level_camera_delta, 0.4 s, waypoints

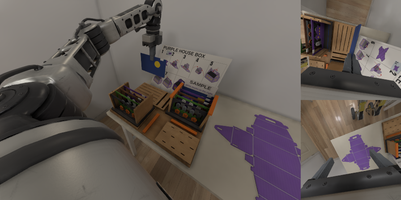R 437 56 -76, 0 100 0, -73 0 68, 110. L 12 232 570, 1 100 2, 59 -2 81, 2. Base. Head 43 45. Camera 483, 0 71 71, 100 0 0

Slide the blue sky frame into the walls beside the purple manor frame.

R500500500 L415505365510500492498 B500500500
